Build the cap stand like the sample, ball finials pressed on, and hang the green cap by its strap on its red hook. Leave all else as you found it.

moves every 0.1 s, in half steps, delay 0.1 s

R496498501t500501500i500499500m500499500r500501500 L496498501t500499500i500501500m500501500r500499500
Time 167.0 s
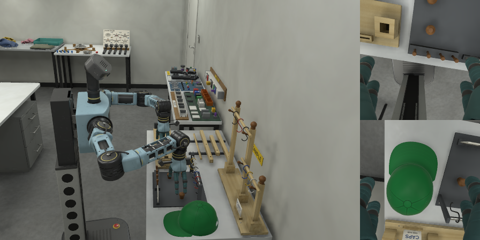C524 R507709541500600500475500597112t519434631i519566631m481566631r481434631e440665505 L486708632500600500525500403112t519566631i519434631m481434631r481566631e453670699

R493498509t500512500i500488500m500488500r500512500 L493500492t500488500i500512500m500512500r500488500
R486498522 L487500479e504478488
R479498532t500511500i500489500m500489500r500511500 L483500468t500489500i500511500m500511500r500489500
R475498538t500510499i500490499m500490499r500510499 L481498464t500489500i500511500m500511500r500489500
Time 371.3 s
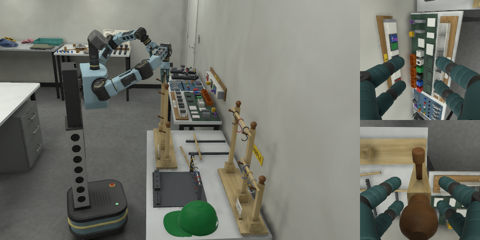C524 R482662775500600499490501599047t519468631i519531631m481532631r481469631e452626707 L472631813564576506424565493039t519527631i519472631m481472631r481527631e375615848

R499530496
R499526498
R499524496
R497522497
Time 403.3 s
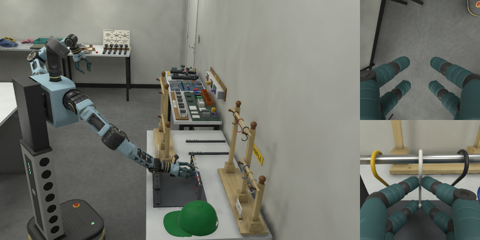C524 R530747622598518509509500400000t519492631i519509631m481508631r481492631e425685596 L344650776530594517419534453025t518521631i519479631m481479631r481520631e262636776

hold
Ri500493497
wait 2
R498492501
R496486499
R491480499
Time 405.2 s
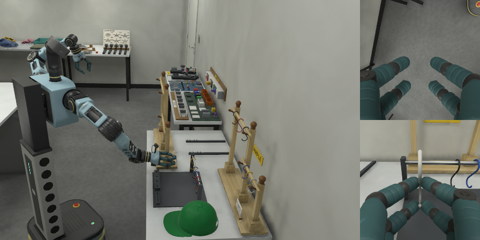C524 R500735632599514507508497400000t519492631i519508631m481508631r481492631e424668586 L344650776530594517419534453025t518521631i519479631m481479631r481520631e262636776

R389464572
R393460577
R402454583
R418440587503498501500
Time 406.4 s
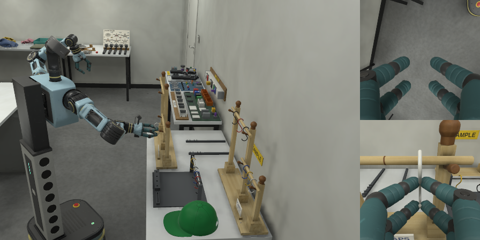C524 R474709667598517510510500401000t519492631i519508631m481508631r481492631e425674589 L344650776530594517419534453025t518521631i519479631m481479631r481520631e262636776

hold
hold
R512500498
R527500497
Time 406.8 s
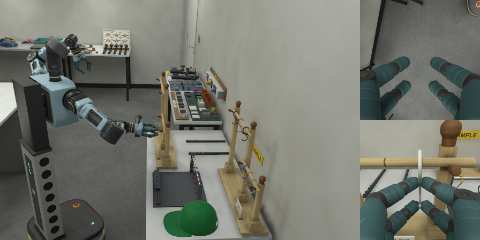C524 R475709667598517511511500401000t519492631i519508631m481508631r481492631e425673589 L344650776530594517419534453025t518521631i519479631m481479631r481520631e262636776

R537502498
R539506497
R534512499
R527516499
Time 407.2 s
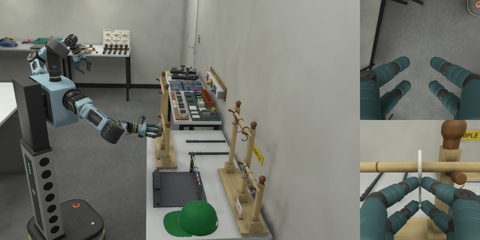C524 R481710667598517510511500401000t519492631i519508631m481508631r481492631e426673589 L344650776530594517419534453025t518521631i519479631m481479631r481520631e262636776

R519518500
R513518502
R508514499
hold
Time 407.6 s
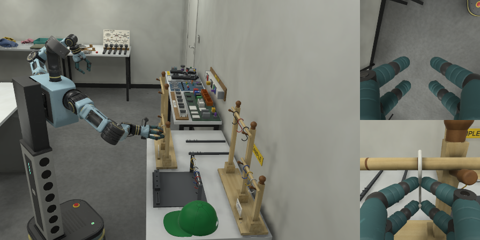C524 R485713667598517510511500401000t519492631i519508631m481508631r481492631e425675590 L344650776530594517419534453025t518521631i519479631m481479631r481520631e262636776

hold
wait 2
R496498499t500502499i500496498m500496498r500504498
Rt500499500i500501500m500501500r500500501
R496498499t500498500i500502500m500502500r500498500
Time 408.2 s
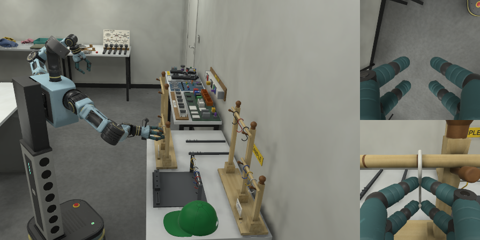C524 R485713667598517511511500401000t519492631i519508631m481508631r481492631e425675590 L344650776530594517419534453025t518521631i519479631m481479631r481520631e262636776

R493500498t500496500i500504500m500504500r500496500
R475500496t500494500i500506500m500506500r500493499
R459502491500498500500
R450512471500496500500r500496500
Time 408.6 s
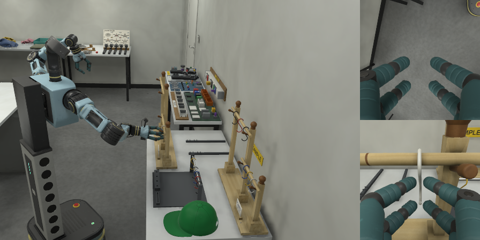C524 R483714667598517511511500401010t519487631i519513631m481513631r481487631e425675590 L344650776530594517419534453025t518521631i519479631m481479631r481520631e262636776

R455522448503490501500
R476538417506486500500
R498548395508480499500
R524558386508478499500
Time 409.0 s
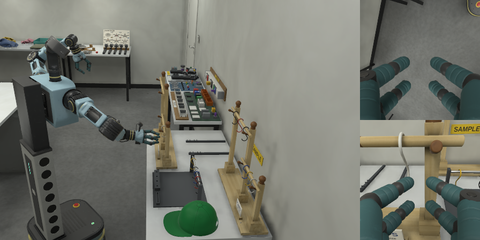C524 R476718658597517517517502401014t519485631i519515631m481515631r481484631e425667586 L344650776530594517419534453025t518521631i519479631m481479631r481520631e262636776

R544562389504476501500
R566564403503476501500
R583564416501476502500
R598564434498480501500
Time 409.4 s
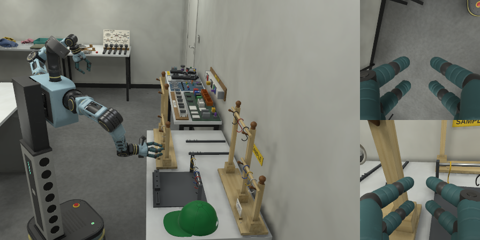C524 R484728641594515531531505405014t519485631i519516631m481515631r481484631e425654585 L344650776530594517419534453025t518521631i519479631m481479631r481520631e262636776

R608564450496482501500
R614564467494484500500
R617562479492486501500
R616552487492490501500
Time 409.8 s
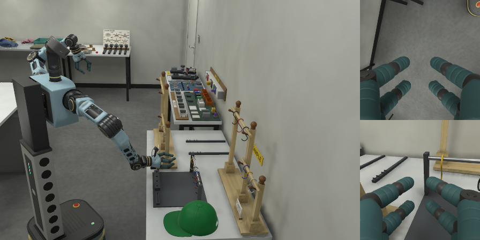C524 R502739633590516542542503409014t519485631i519516631m481515631r481484631e424662584 L344650776530594517419535453025t518521631i519479631m481479631r481520631e262636776

R614540493492492501500e503590539
R601528499
R587520506
R568512508
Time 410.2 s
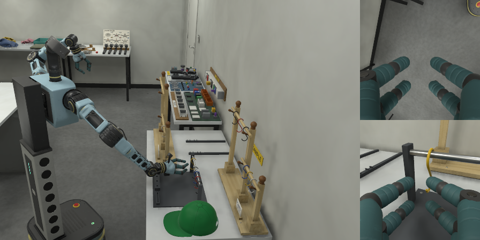C524 R520746632587517546547500411014t519485631i519516631m481515631r481484631e424678589 L345650776530594517419534453025t518521631i519479631m481479631r481520631e262636776

R552506510
R532502508
hold
hold
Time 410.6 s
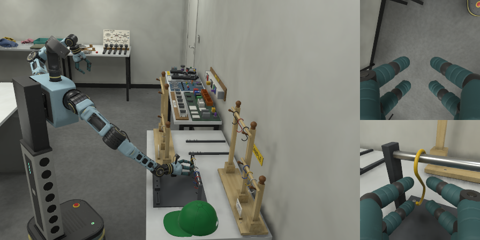C524 R529748633587518546546500411014t519485631i519516631m481515631r481484631e426685597 L345650776530594517419534453025t518521631i519479631m481479631r481520631e262636776

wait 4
R498496501
hold
hold
hold
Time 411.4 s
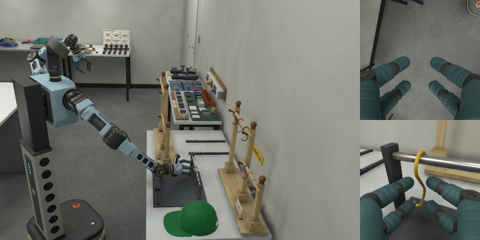C524 R529747633587518545546500411014t519485631i519516631m481515631r481484631e426685598 L344650776530594517419534453025t518521631i519479631m481479631r481520631e262636776

R497496499t500505500i500495500m500495500r500505500
R497496497
Rt500505500m500495500r500505500
Rt500505500i500495500m500495500r500505500
R497498499t500505500i500495500m500495500r500505500
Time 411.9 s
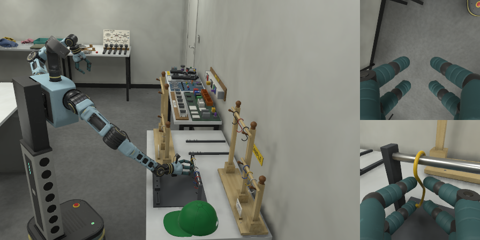C524 R529747633587518545546500411006t519489631i519511631m481511631r481488631e426685597 L344650776530594517419534453025t518521631i519479631m481479631r481520631e262636776

Rt500505500i500495500m500495500r500505500
Rt500501499i500498499m500497499r500502499
Rt500504497i500493496m500493496r500507496
Rt500505497i500491495m500491495r500508496
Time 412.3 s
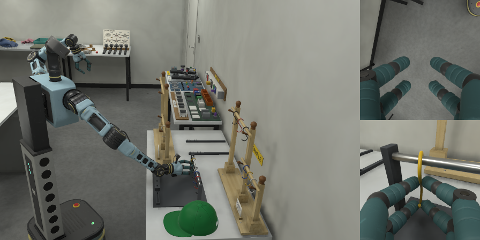C524 R529747633587518545546500411001t519493632i519510632m481509632r481491632e426685597 L344650776530594517419534453025t518521631i519479631m481479631r481520631e262636776

hold
Ri500492497
Rm500493497
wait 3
R497492499
R496486499
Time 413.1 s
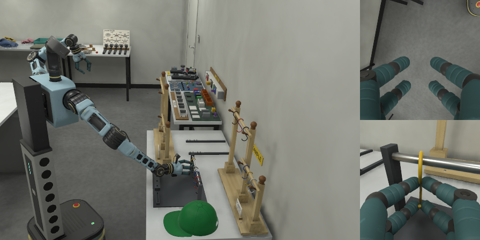C524 R529747633587518545546500411000t519493630i519509631m481508631r481492631e426685597 L344650776530594517419534453025t518521631i519479631m481479631r481520631e262636776

R489480499
R481476500
R472476497
R461478497
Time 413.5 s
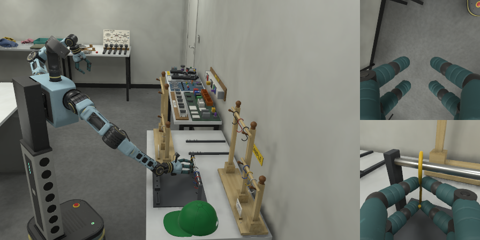C524 R528745632587518545546500411000t519493630i519509631m481508631r481492631e425682595 L345650776530594517419534453025t518521631i519479631m481479631r481520631e262636776

R441482495
R420484496500502500500
R396482498502504499500
R376478503502508499500
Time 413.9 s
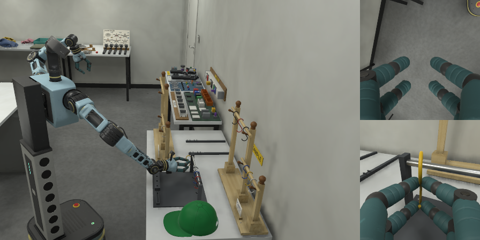C524 R520742632588518545546500411000t519493630i519509631m481508631r481492631e424675588 L345650776530594517419534453025t518521631i519479631m481479631r481520631e262636776

R363474513501512497500
R360472525499516498500
R364470542499518498500
R372466557500518500500
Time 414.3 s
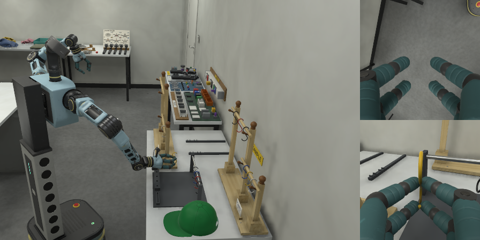C524 R499738634590517539540500408000t519493630i519509631m481508631r481492631e424662584 L344650776530594517419534453025t518521631i519479631m481479631r481520631e262636776

R382462575502520499500
R395456587502520499500
R410448601502520499500
R428438610500520500500
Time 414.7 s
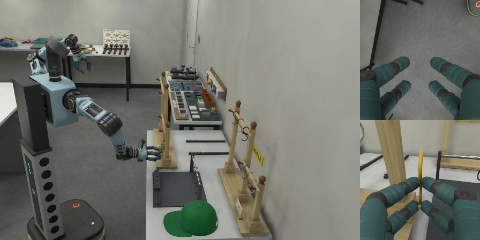C524 R479732644594517529529500404000t519493630i519509631m481508631r481492631e424661584 L344650776530594517419534453025t518521631i519479631m481479631r481520631e262636776

R446428614500518500500
R462422617502518499500e500598538
R478416613502516499500e502604554
R491416609502514499500e505600570
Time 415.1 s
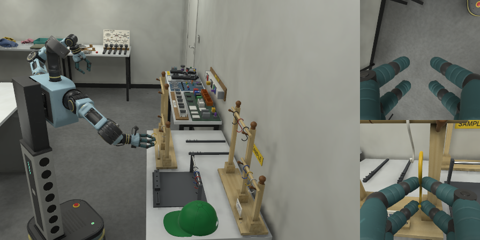C524 R470722663597518517518500402000t519493630i519509631m481508631r481492631e423674587 L344650776530594517419534453025t518521631i519479631m481479631r481520631e262636776

R514432584500510500500
R530454557
R529476528
R517490511
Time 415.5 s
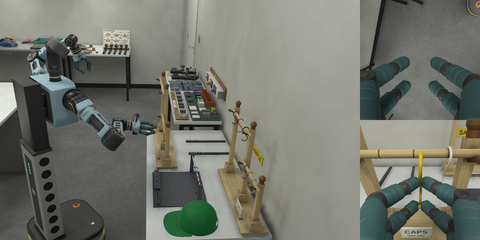C524 R471710678598518510510500401000t519493630i519509631m481508631r481492631e424687597 L344650776530594517419534453025t518521631i519479631m481479631r481520631e262636776

hold
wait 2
R499500498
hold
R499500496
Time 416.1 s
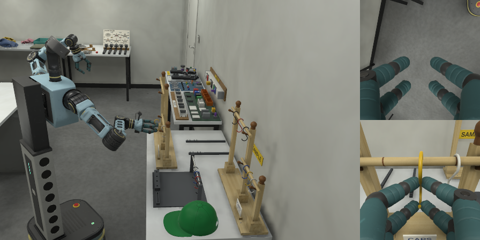C524 R473709680598518511511501401000t519493630i519509631m481508631r481492631e425688598 L344650776530594517419534453025t518521631i519479631m481479631r481520631e262636776

R501502496
hold
hold
hold
R513498500499496498500
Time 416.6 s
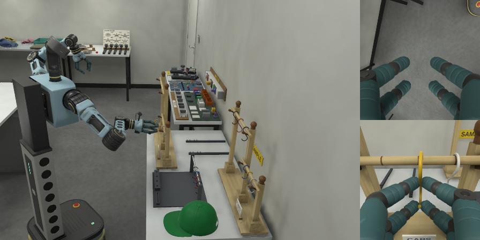C524 R473709679598518511511501401000t519493630i519509631m481508631r481492631e425688598 L344650776530594517419534453025t518521631i519479631m481479631r481520631e262636776

R526498502497494499500
R537500504497492499500
R540504505497492499500
R535510505
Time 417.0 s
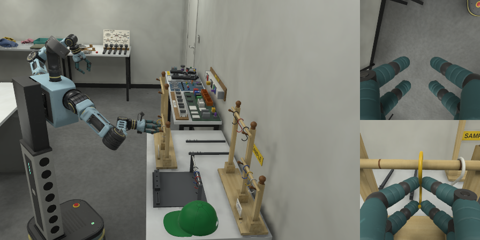C524 R478709680598517513514499401000t519493630i519509631m481508631r481492631e425686597 L344650776530594517419534453025t518521631i519479631m481479631r481520631e262636776

R528514503
R520518502t500504499i500491496
R513518500
R506514500
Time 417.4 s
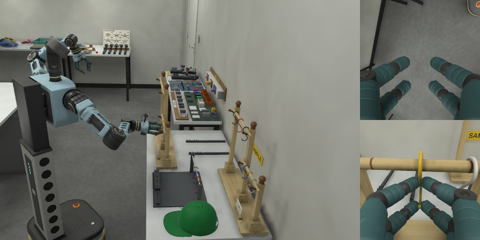C524 R483712681597517515515499401000t519493631i519509631m481508631r481492631e426686598 L344650776530594517419534453025t518521631i519479631m481479631r481520631e262636776

hold
hold
hold
hold
Rt500503498i500494497m500495498r500506497
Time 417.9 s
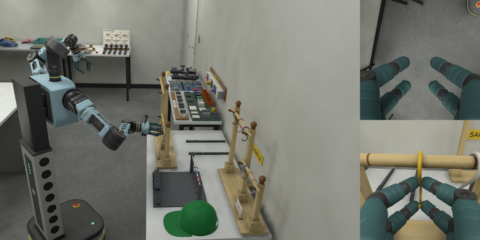C524 R483713681597517515516499401000t519493631i519509631m481508631r481492631e425687598 L344650776530594517419535453025t518521631i519479631m481479631r481520631e262636776

R497500499t500501499i500498499m500498499r500502499
R497500497t500499500i500501500m500501500r500499500
R492500496t500497500i500503500m500503500r500497500
R475502496t500495500i500505500m500505500r500495500
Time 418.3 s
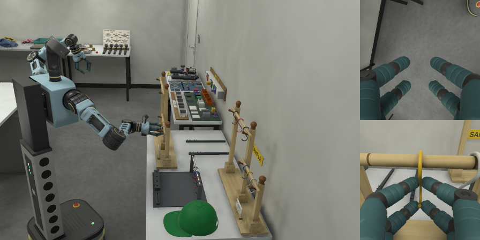C524 R483713681597517515516499401001t519492631i519510631m481509631r481491631e425687598 L344650776530594517419534453025t518521631i519479631m481479631r481520631e262636776

R456504490t500492500i500507500m500507500r500493500
R442516473500502500500t500494500i500504500m500505500r500495500
R439532453500506500500t500497500
R451552426501510502500
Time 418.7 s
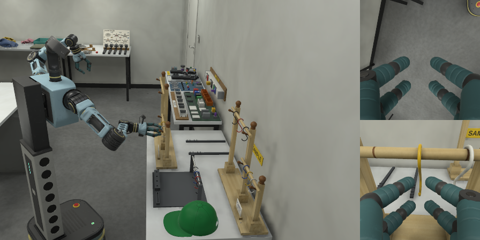C524 R478714679597517515516499401014t519485631i519515631m481515631r481485631e424687597 L344650776530594517419534453025t518521631i519479631m481479631r481520631e262636776

R471562404501512502500
R497560387499514503500
R519550377499512503500
R544538375499510503500
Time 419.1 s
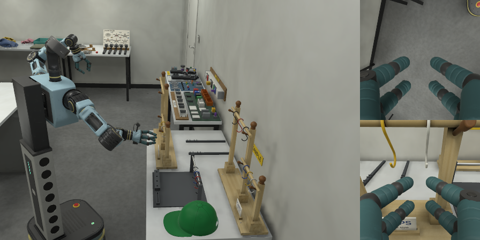C524 R472723666598518510510499401015t519484631i519515631m481515631r481484631e422682590 L344650776530594517419534453025t518521631i519479631m481479631r481520631e262636776

R561528377501508502500
R576522383
R584520388
R590522393
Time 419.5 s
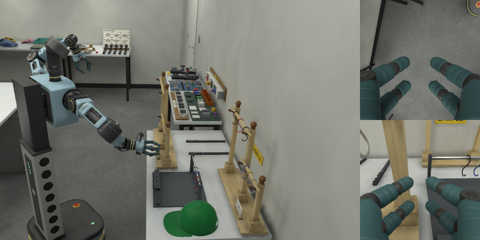C524 R480729645598519506506499400015t519484631i519515631m481515631r481484631e423668585 L344650776530594517419534453025t518521631i519479631m481479631r481520631e262636776

R594526398500500500500
R596536404
R595544408500498500500
R595552412502496499500
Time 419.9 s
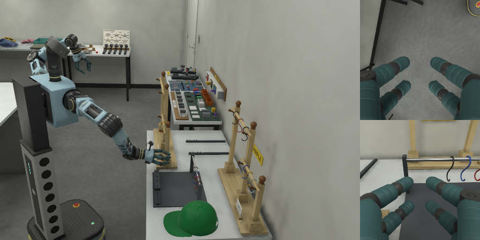C524 R496734628598518506506499400015t519484631i519515631m481515631r481484631e424661585 L344650776530594517419534453025t518521631i519479631m481479631r481520631e262636776

R596554416502496499500
R598550428
R599542445500498500500e498574524
R593532468e501572534
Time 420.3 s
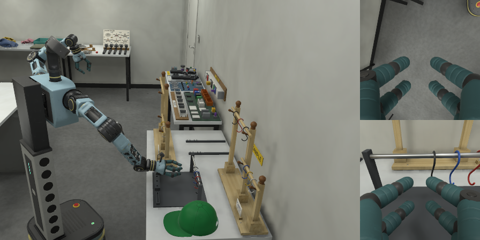C524 R512742614598517508508500400015t519484631i519515631m481515631r481484631e423670585 L344650776530594517419535453025t518521631i519479631m481479631r481520631e262636776

R583522488e505568540
R568514502
R553510505
R532504506
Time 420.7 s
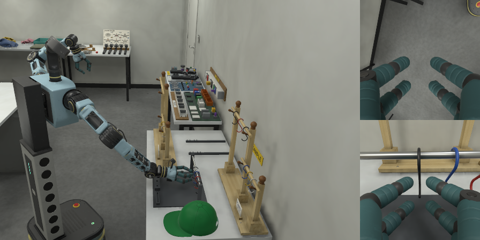C524 R527747610598517509509500400015t519484631i519515631m481515631r481484631e423681591 L345650776530594517419534453025t518521631i519479631m481479631r481520631e262636776

hold
hold
hold
hold
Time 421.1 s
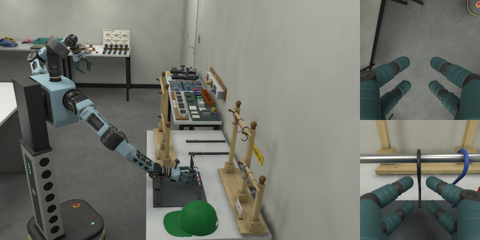C524 R531748611598518509509500400015t519484631i519515631m481515631r481484631e424684594 L344650776530594517419534453025t518521631i519479631m481479631r481520631e262636776

hold
hold
hold
R497496503
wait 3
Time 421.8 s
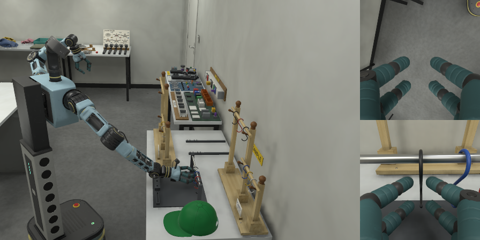C524 R531748611598518509509500400015t519484631i519515631m481515631r481484631e424684594 L344650776530594517419534453025t518521631i519479631m481479631r481520631e262636776

hold
R497498497t500504500i500495500m500495500r500504500
R496496495
Rt500504500m500495500r500504500
Rt500504500i500495500m500495500r500504500
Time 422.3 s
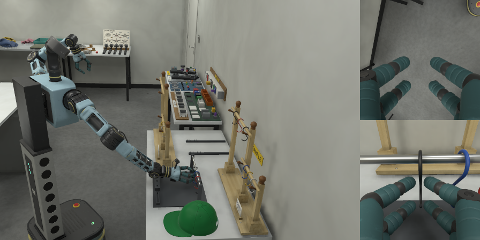C524 R531747611598517509509500400008t519487631i519512631m481512631r481487631e424684594 L344650776530594517419534453025t518521631i519479631m481479631r481520631e262636776

Rt500504500i500495500m500495500r500504500
Rt500504500m500495500r500504500
Rm500495500r500504500
Rt500502499i500496498m500496498r500503499
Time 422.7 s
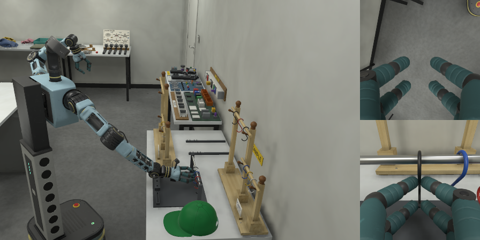C524 R531747611598517509509500400001t519491631i519509631m481508632r481490631e424684593 L344650776530594517419534453025t518521631i519479631m481479631r481520631e262636776

Rt500505498i500491496m500492496r500508497
Rr500508496
hold
hold
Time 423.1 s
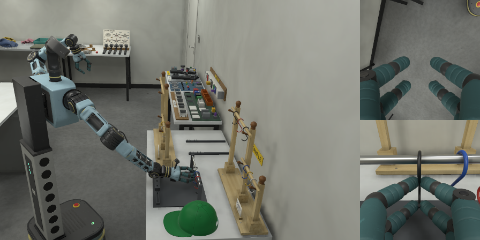C524 R531747611598518509509500400000t519491631i519508631m481507631r481491631e424684593 L344650776530594517419534453025t518521631i519479631m481479631r481520631e262636776

Rt500504498
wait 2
R496492501
R494486500
R489480499
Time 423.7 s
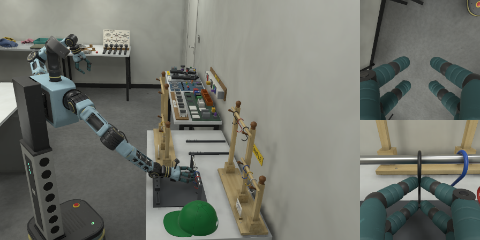C524 R531747611598518509509500400000t519491631i519507631m481507631r481491631e424684593 L344650776530594517419534453025t518521631i519479631m481479631r481520631e262636776

R484476497
R474476498
R466478499
R449482501
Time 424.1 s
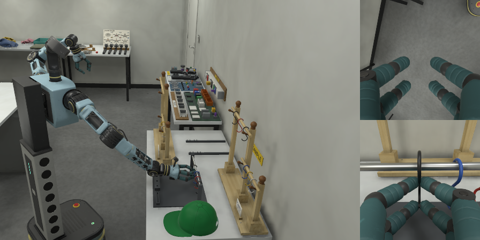C524 R529744611598518509509500400000t519491631i519507631m481507631r481491631e424679590 L344650776530594517419534453025t518521631i519479631m481479631r481520631e262636776

R433488508
R412488528503500501500
R397486552503498503500
R387484571506498504500
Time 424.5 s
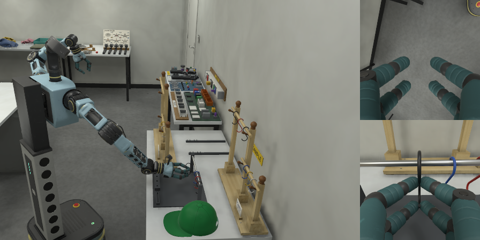C524 R519742612598518509509500400000t519491631i519507631m481507631r481491631e423671586 L345650776530594517419534453025t518521631i519479631m481479631r481520631e262636776

R384482580506500504500
R385480584506500504500
R386476588506500504500
R392472592506498504500
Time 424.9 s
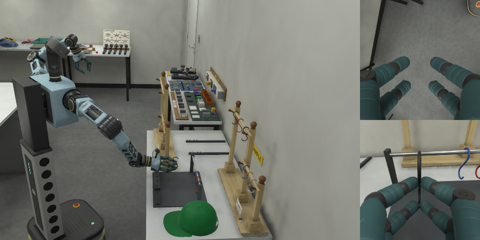C524 R501739624597520509509504400000t519491631i519507631m481507631r481491631e424664585 L344650776530594517419534453025t518521631i519479631m481479631r481520631e262636776

R396470597506498504500
R402464602504500505500
R407460604504500505500
R414454608505500502500
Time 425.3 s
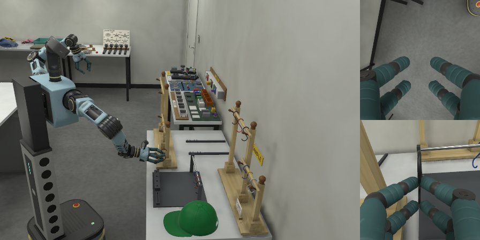C524 R483735640597523510509507401000t519491631i519507631m481507631r481491631e424664585 L344650776530594517419534453025t518521631i519479631m481479631r481520631e262636776

R422452611505498502500
R432448615
R439442616503498501500
R450438619503498501500e494598557
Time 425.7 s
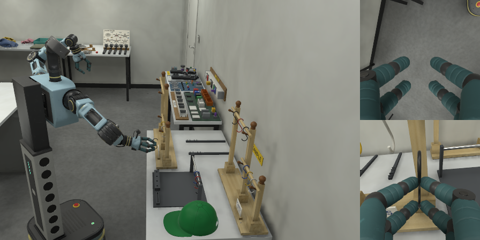C524 R470727658596525510508509401000t519491631i519507631m481507631r481491631e423675587 L344650776530594517419534453025t518521631i519479631m481479631r481520631e262636776

R457434621e498596575
R466432622e500594591
R472430622e485600605
R480428621e470604616
